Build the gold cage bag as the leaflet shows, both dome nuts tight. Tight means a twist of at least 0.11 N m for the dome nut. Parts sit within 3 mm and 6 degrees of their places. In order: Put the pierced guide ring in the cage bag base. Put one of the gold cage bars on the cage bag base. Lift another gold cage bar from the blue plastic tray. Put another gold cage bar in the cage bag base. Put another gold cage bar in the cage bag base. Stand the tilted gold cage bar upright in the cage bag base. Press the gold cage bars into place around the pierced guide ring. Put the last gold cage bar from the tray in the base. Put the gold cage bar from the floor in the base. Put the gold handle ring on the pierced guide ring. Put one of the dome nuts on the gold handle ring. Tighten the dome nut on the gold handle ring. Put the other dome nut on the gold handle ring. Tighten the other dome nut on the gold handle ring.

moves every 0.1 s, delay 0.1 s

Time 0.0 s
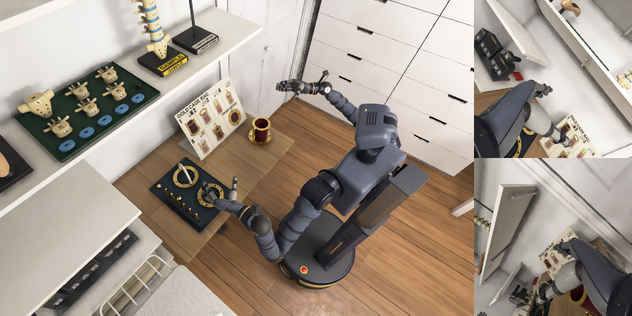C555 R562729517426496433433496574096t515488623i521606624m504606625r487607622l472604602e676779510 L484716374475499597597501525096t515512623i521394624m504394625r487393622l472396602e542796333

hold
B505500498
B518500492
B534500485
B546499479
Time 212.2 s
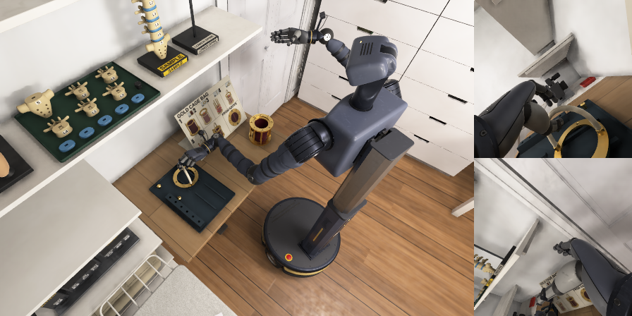C555 R550678551419504442442509581096t515488623i521606624m504606625r487607622l472604602e664720530 L431782431446568450550573546032t515478624i524431626m506431625r490460566l479461559e522755406

Lt500496500i500506500m501505500
L500500500t500495500i500506500m500505500
Lt500495500i500506500m500505500
Lt500495500i500506500m500505500
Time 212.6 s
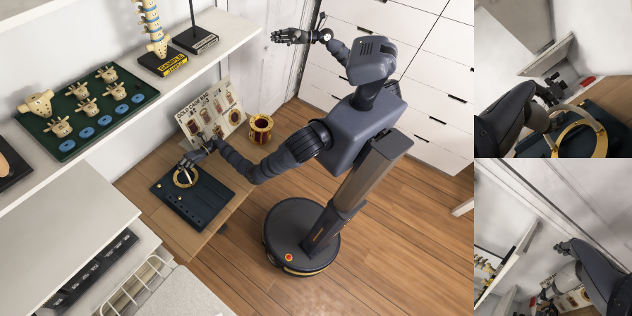C555 R550678551419504442442509581096t515488623i521606624m504606625r487607622l472604602e664720530 L430783430446568450550574546021t515473625i524438626m507437625r490460566l479461559e522755406

Lt500495500i500506500m500505500
Lt500495500i500506500m500505500
Lt499495500i500506500m500506500
Lt499495500m500506500
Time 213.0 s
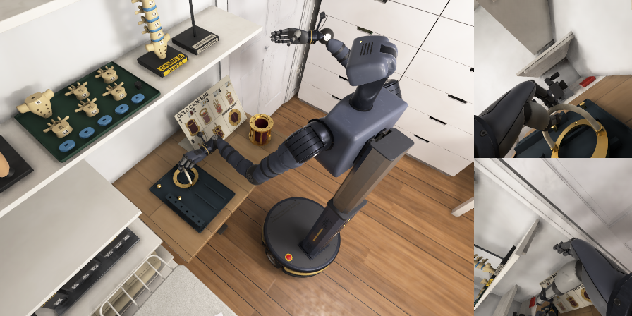C555 R550678551419504442442509581096t515488623i521606624m504606625r487607622l472604602e664720530 L430783430446568450550573546008t516467625i524445626m506443626r490460566l479461559e522755406

Lt500495500m500505500
Lt500495500
L500499500t500496499i499506498m500502499
L500491501t501489496i497510497m499505497r500499498l500500499
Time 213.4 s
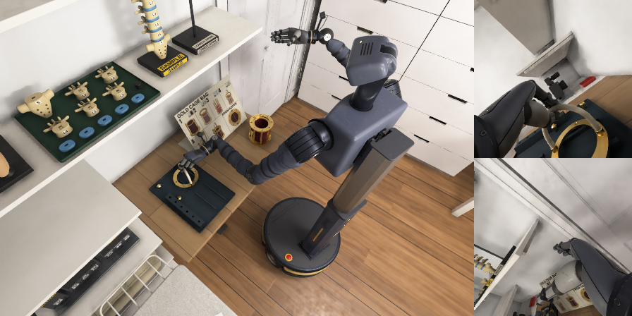C555 R550678551419504442442509581096t515488623i521606624m504606625r487607622l472604602e664720530 L430783430446568450550574546000t515463625i525447627m507449626r490460566l479461559e522755406

L501483501500501500500t502482492i496512495m499508495r500500497l500500497
L506479504500505500500t503479491m499508495
L512480506500509500500t505479491m499506497r500500497l501500497
L518480510500514500500t506479492m499505497r500500497
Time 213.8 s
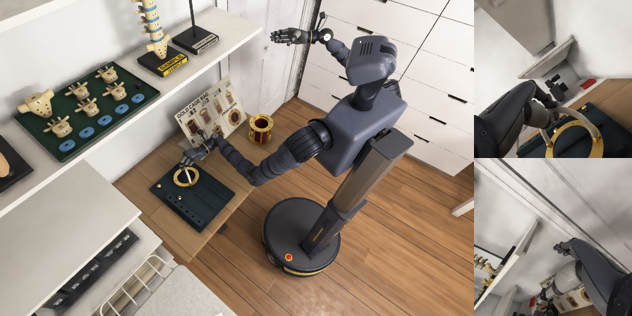C555 R550678551419504442442509581096t515488623i521606624m504606625r487607622l472604602e664720530 L431778431445568452551573545000t512463624i523452625m506452623r490460563l479461557e523756403

L522481513500518500500r500500497l501499498
L524482514500519500500m500505497r500500497l500500498
L524483514500519500500
L523482514500519501500r500499497l500500498e506501470
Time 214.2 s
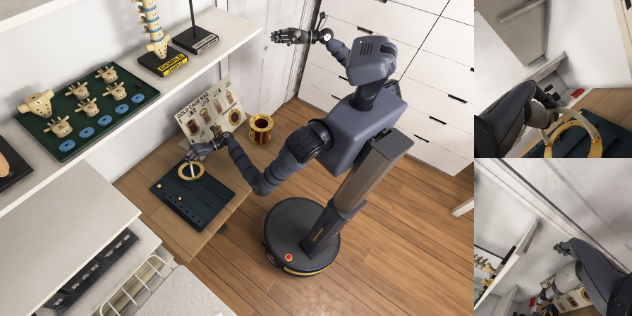C555 R550678551419504442442509581096t515488623i521606624m504606625r487607622l472604602e664720530 L439770437435568467561573531000t512463624i523452625m505453623r491460560l479460554e529759392

L523482514500519501500e503498471
L523482514500519500500e502497472
L522483513501519500500r499499499l500499499e501496474
L522482513501519500500e499495475
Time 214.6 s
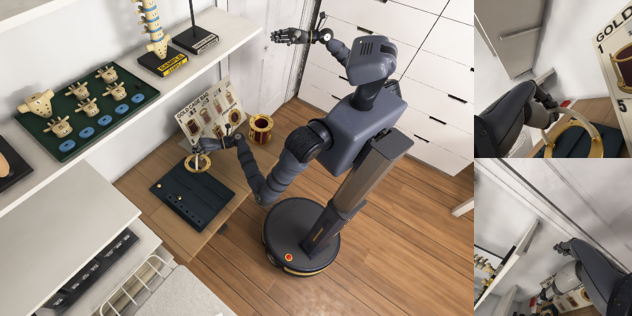C555 R550678551419504442442508581096t515488623i521606624m504606625r487607622l472604602e664720530 L448762444428568486567573513000t512463624i523452625m506453623r491459557l479460552e531759380

L522482514500519500500e497493476
L522482514500519500500r500499499l500499499e494492477
L522483514500519500500e492490478
L522482514500519500500e490489479
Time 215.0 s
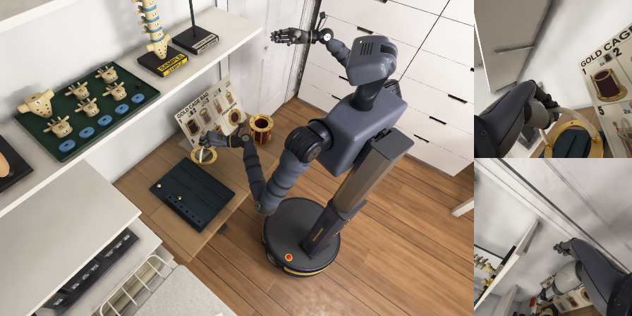C555 R550678551419504442442509581096t515488623i521606624m504606625r487607622l472604602e664720530 L458755451427568507568573494000t512463624i523452625m506453623r490459557l478459552e530756369

L522482514500519500500e488487480
L522483514500519500500
L521484514500519500500
L521485514501519500500
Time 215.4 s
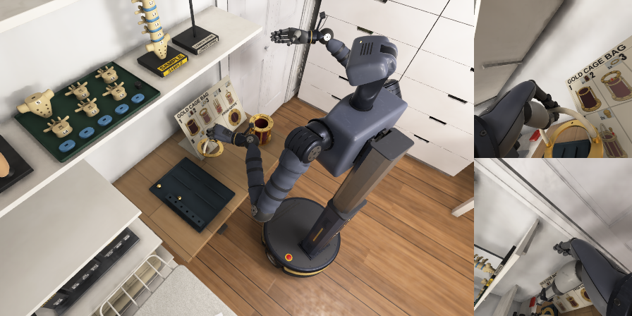C555 R550678551419504442442509581096t515488623i521606624m504606625r487607622l472604602e664720530 L467747458432568526563573475000t512463624i523452625m506453623r490458556l478458551e526751361

L521487514501519499500
L521489514500519500500
L520490514500519500500e478478487
L520492514500519500500
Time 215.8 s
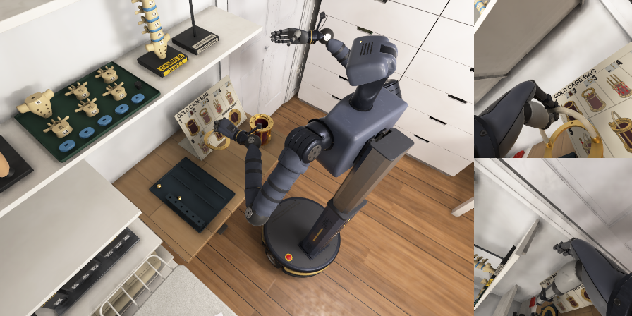C555 R550678551419504442442509581096t515488623i521606624m504606625r487607622l472604602e664720530 L476742465442568545554573459000t512463624i523452625m506453623r490458556l478458551e520745354

L521493514500519500500
L521495514500519499500
L520495515500520499500
L520497515501520500500
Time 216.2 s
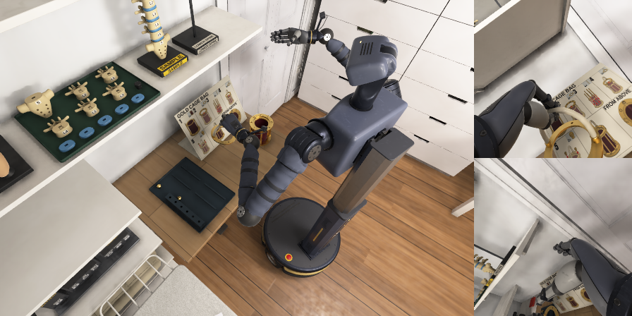C555 R550678551419504442442509581096t515488623i521606624m504606625r487607622l472604602e664720530 L486739472456568559541573445000t512463624i523452625m506453623r490458556l478458551e511736351

L520498515501519500500t507478492r500499500
L520499515500519500500
L520499515500519500500
L519501515500519500500
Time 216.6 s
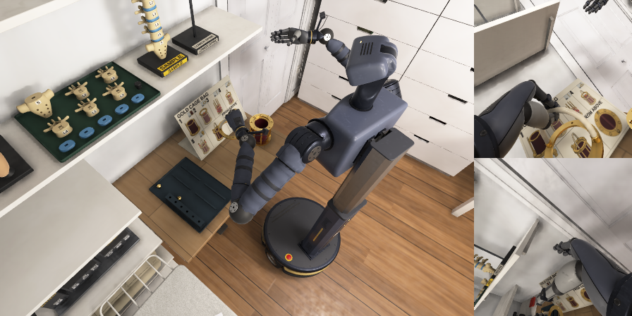C555 R550678551419504442442509581096t515488623i521606624m504606625r487607622l472604602e664720530 L495738480475568569524573436000t513463624i523452625m506453623r490457556l478458551e504729351

L520501516500519500500
L520500516500519500500
L520500516500519500500
L520500516500520500500
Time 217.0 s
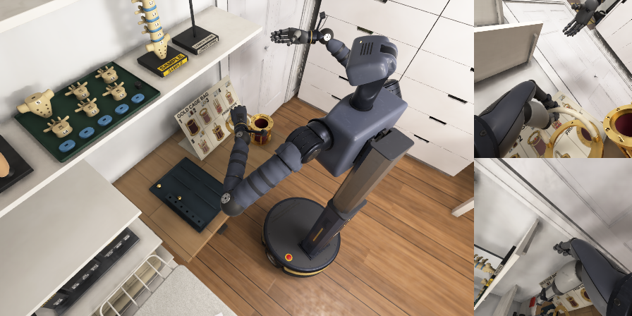C555 R550678551419504442442509581096t515488623i521606624m504606625r487607622l472604602e664720530 L504739487495568573505573432000t513463624i523452625m506453623r490457556l478458551e496723356

L520500517500520500500
L519500517500519499500
L519501517500519500500
L520501517500519500500
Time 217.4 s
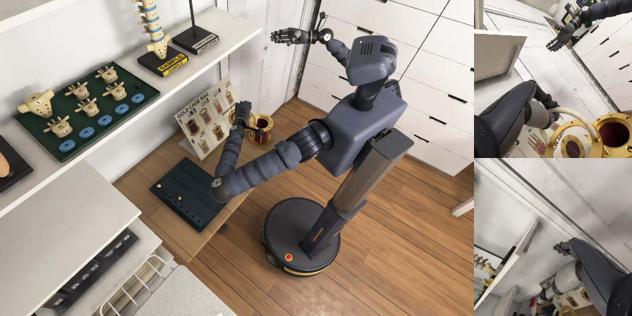C555 R550678551419504442442509581096t515488623i521606624m504606625r487607622l472604602e664720530 L513739494516568571486573433000t513463624i523452625m506453623r490457556l478458551e486715367

L520500517500519500500
L520500516500519500500e492493536
L519500516500518500500e495496535
L516501513500515500500
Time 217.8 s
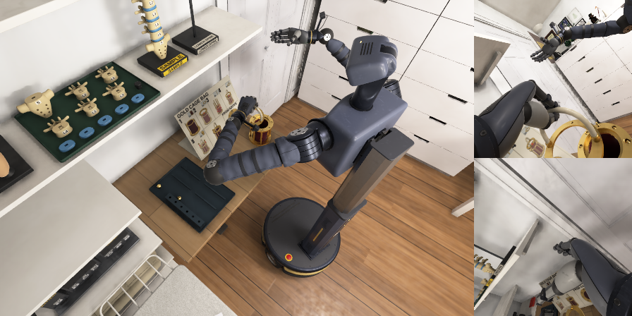C555 R550678551419504442442509581096t515488623i521606624m504606625r487607622l472604602e664720530 L522739501535568565468573440000t513463624i523452625m506453623r490457556l478458551e480709381

L511500509500511500500
L506500504
hold
Lt507478491i499507497
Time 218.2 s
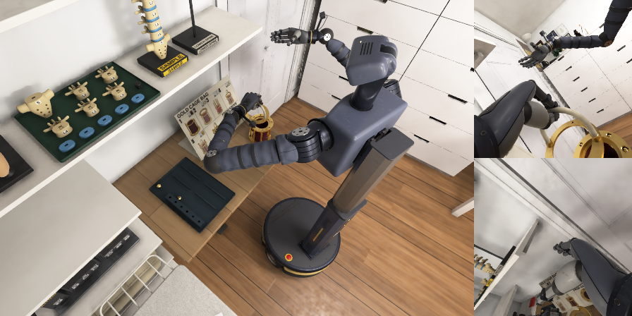C555 R550679551419504442442509581096t515488623i521606624m504606625r487607622l472604602e664720530 L528740506545568558459573446000t513463624i523452625m506453623r490457556l478458551e479708391

hold
L501500500
L504503500497499500500
L507507500495499499500
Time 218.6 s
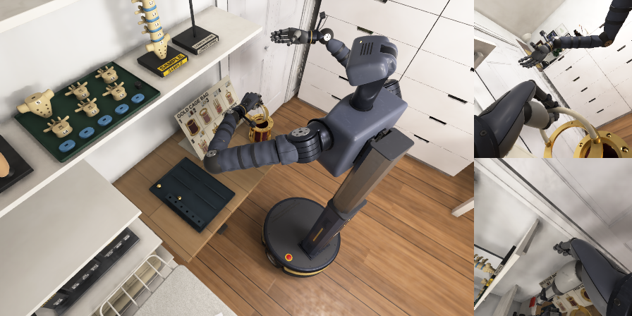C555 R550678551419504442442509581096t515488623i521606624m504606625r487607622l472604602e664720530 L528740505545568558459573446000t513462624i524452625m506453623r490457556l478458551e479708391

L510510500492498498500
L512513499491497497500
L510511499492497497500
L507510499494498498500
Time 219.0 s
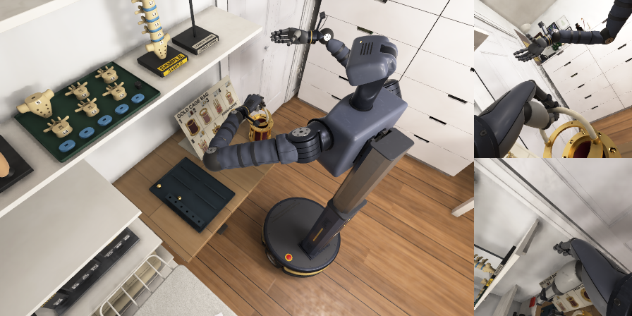C555 R550678551419504442442509581096t515488623i521606624m504606625r487607622l472604602e664720530 L532744505546572552463568437000t513462624i524452625m506453623r490457556l478458551e479707393

L504508500
L502507500
hold
L500501499
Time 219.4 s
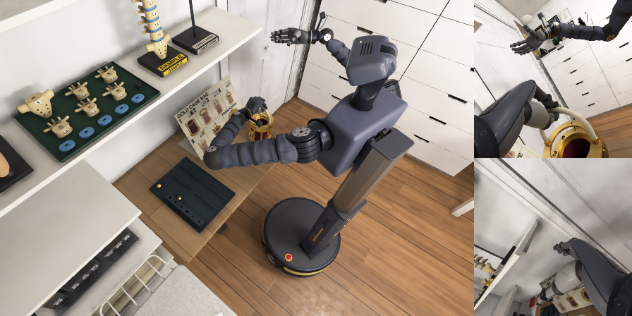C555 R550678551419504442442509581096t515488623i521606624m504606625r487607622l472604602e664720530 L534748505546574549466566433000t513462624i524452625m506453623r490457556l478458551e479708395

Lt508478491i497508497
hold
hold
L500501499499498499500
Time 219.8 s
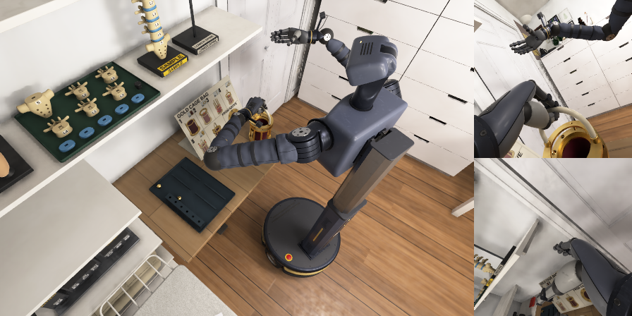C555 R550678551419504442442509581096t515488623i521606624m504606625r487607622l472604602e664720530 L534749505546574549466566433000t514461624i524452625m506453623r490457556l478458551e479708394

L500502499498497498500
L501501499
hold
hold
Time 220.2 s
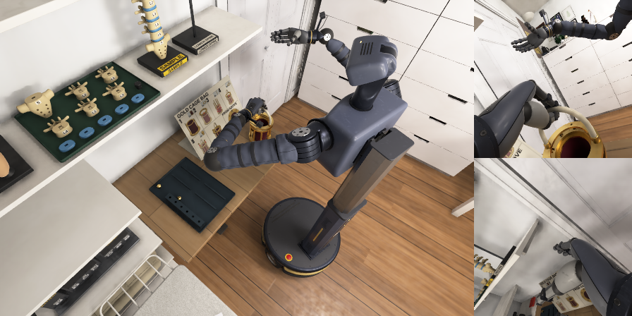C555 R550678551419504442442509581096t515488623i521606624m504606625r487607622l472604602e664720530 L534749505546574549469565431000t514461623i524451625m506453623r490457556l478458551e479708394

hold
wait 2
L500499501500501500500
hold
L501500501500502500500
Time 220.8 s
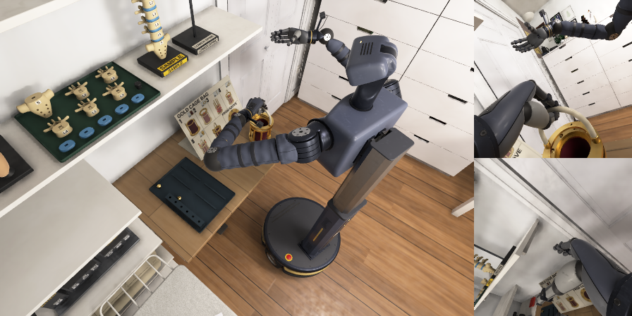C555 R550678551419504442442509581096t515488623i521606624m504606625r487607622l472604602e664720530 L534749505547574549468565431000t514461623i524451625m506453623r490457556l478458551e479708394

L501500501
L500499502500502500500
hold
hold
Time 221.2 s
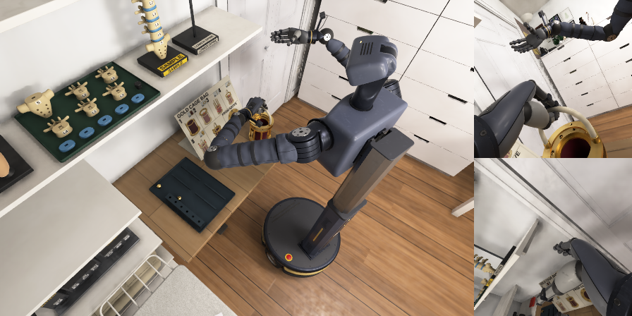C555 R550678551419504442442509581096t515488623i521606624m504606625r487607622l472604602e664720530 L534749506548574547467565432000t514461623i524451625m506453623r490457556l478458551e479708396

L501500500
L501499500500501500500
hold
hold
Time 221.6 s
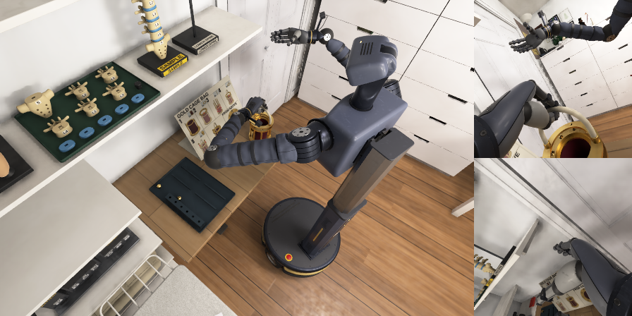C555 R550678551419504442442509581096t515488623i521606624m504606625r487607622l472604602e664720530 L534749506548574547466565432000t514461623i524451625m506453623r490457556l478458551e479708396

L500500500
hold
hold
L500500499
L500501499
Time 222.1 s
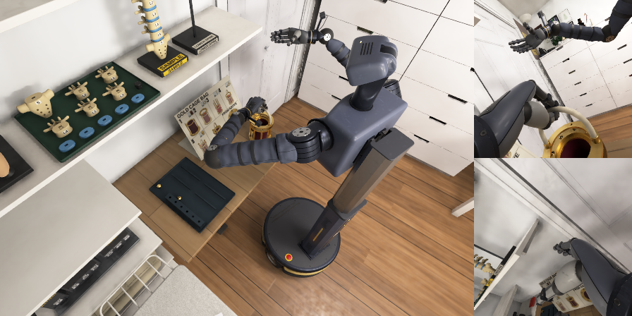C555 R550678551419504442442509581096t515488623i521606624m504606625r487607622l472604602e664720530 L534749506548574547466565432000t514461623i524451625m506453623r490457556l478458551e479708396

L500502500
L500503500
L500503500
L499504499501500499500
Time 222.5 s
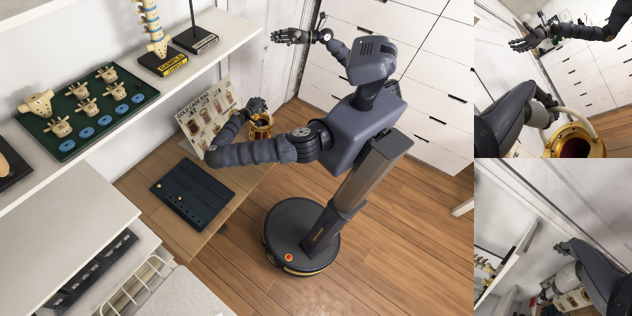C555 R550678551419504442442509581096t515488623i521606624m504606625r487607622l472604602e664720530 L534750506548574547466565433000t514461623i524451625m506453623r490457556l478458551e479708396

L498504498501500498500
L498504498501500498500
L498505498501500498500t507479492i496511496
L498506498501500498500
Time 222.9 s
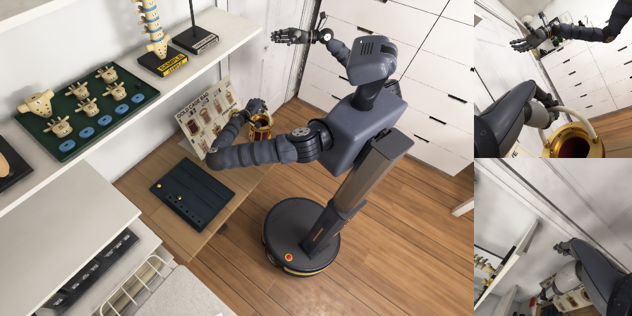C555 R550678551419504442442508581096t515488623i521606624m504606625r487607622l472604602e664720530 L534751506550572548467567434000t514460623i525450626m506452624r490457556l478458551e480711395

L497506498501499498500
Lt507482493
hold
L497504499
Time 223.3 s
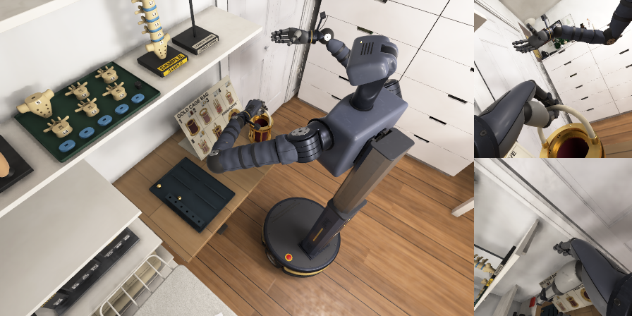C555 R550678551419504442442508581096t515488623i521606624m504606625r487607622l472604602e664720530 L534752505552570549469569435000t515458623i525448626m506451624r490457556l478458551e481713394

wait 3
L498503499
L499502499
L499501499
L499500500t506484493i495515494m499508496
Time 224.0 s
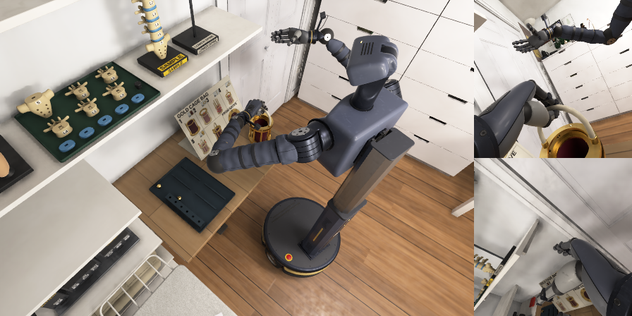C555 R550678551419504442442508581096t515488623i521606624m504606625r487607622l472604602e664720530 L534752505552570549469569434000t515458623i525448626m506451624r490457556l478458551e481713394

hold
L499500499
L499500499i498513495
hold
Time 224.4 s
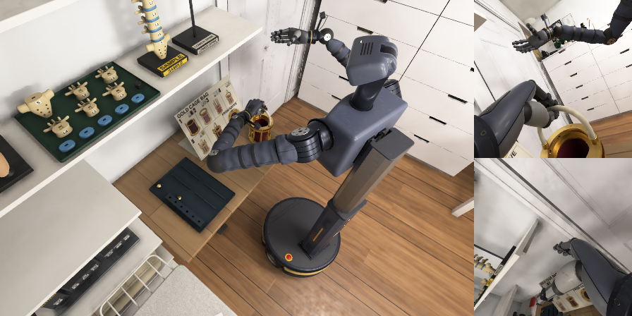C555 R550678551419504442442509581096t515488623i521606624m504606625r487607622l472604602e664720530 L534752506552570549469569434000t514459623i523449626m504452624r490457556l478458551e481713394

hold
L499500499t506482492i494514494m501506496
L499499499
L499499499500499500500
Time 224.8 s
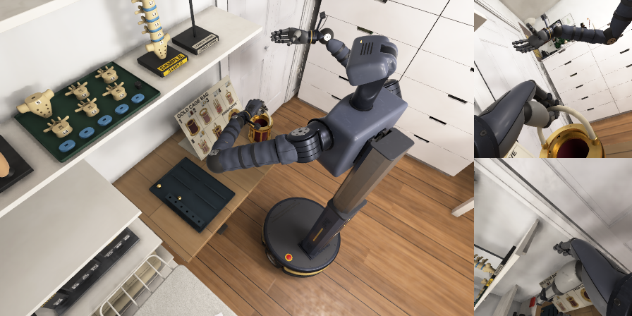C555 R550678551419504442442509581096t515488623i521606624m504606625r487607622l472604602e664720530 L534752506552570549469569434000t515459623i525449626m505453624r490457556l478458551e481713394

L500499498t506482493i498512495m500505497
L501500498500498500500
hold
L501500499500498500500
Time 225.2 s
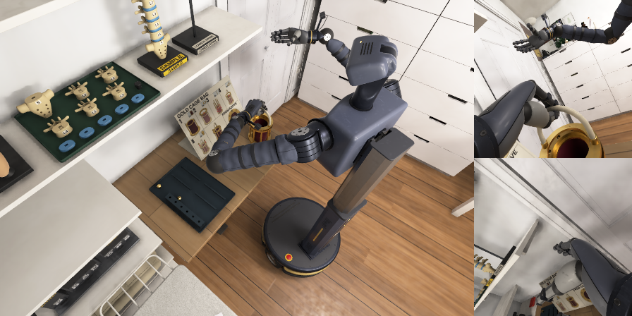C555 R550678551419504442442509581096t515488623i521606624m504606625r487607622l472604602e664720530 L534752505551570550470569434000t515459623i524450626m507452623r490457556l478458551e481713394

hold
L500501500
hold
L500501500
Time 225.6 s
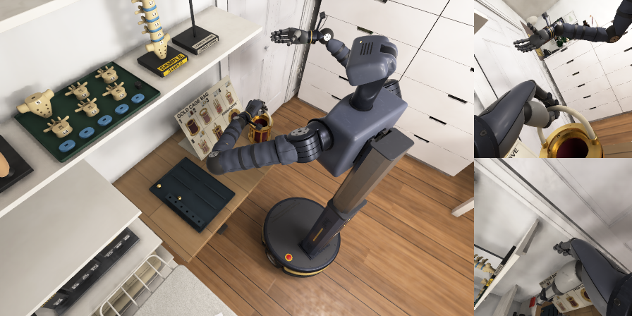C555 R550678551419504442442509581096t515488623i521606624m504606625r487607622l472604602e664720530 L534752505550570551471569433000t516459623i525450625m507452623r490457556l478458551e481713393

hold
hold
hold
L500500500500501499500
L499501499
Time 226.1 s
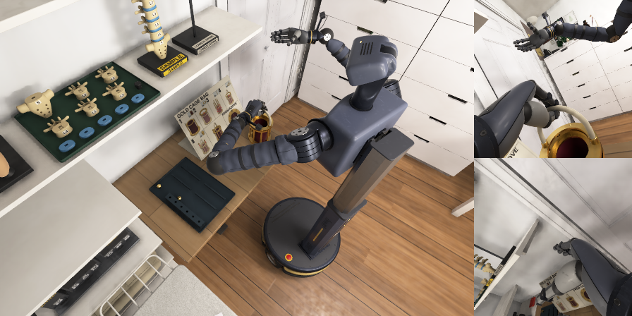C555 R550678551419504442442509581096t515488623i521606624m504606625r487607622l472604602e664720530 L534752505550570551471569433000t516459623i525450625m507452623r490457556l478458551e481714393

L498502499500500498500
L498502499500499497500t504482493
L499502500
L499501500500500498500
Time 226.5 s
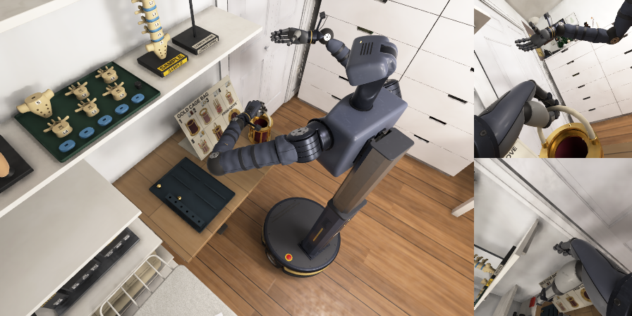C555 R550678551419504442442509581096t515488623i521606624m504606625r487607622l472604602e664720530 L533753505552569551473570433000t516459623i525450625m507452623r490457556l478458551e482715393

hold
L500500500
hold
hold
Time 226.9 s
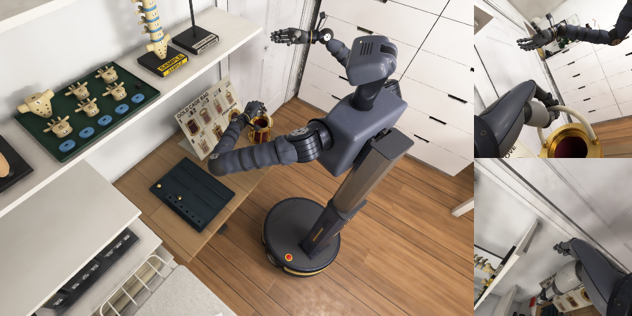C555 R550678551419504442442509581096t515488623i521606624m504606625r487607622l472604602e664720530 L533753505553568551474570433000t516459623i525450625m507452623r490457556l478458551e482716393

L500501499t503487495i496509497m499504498
Lt501495498i499503499m500501499
Lt500501500i500499500m500499500
Lt500502500i500498500m500498500
L501500500t500503500i500497500m500497500
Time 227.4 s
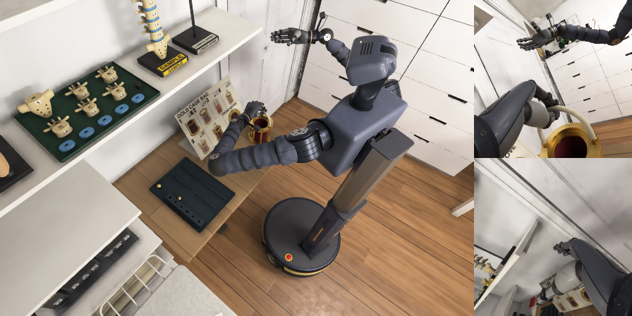C555 R550678551419504442442509581096t515488623i521606624m504606625r487607622l472604602e664720530 L533754505553568551474570433000t515461624i525449626m507451624r490457556l478458551e482716393

Lt500504500i501495500m500495500
Lt500513500i501483501m501485501r500500503l500502504
L499499499t500521500i501480500m500478501r500501504l500501503
L495494496i498482499m500479501r500503505l501502506
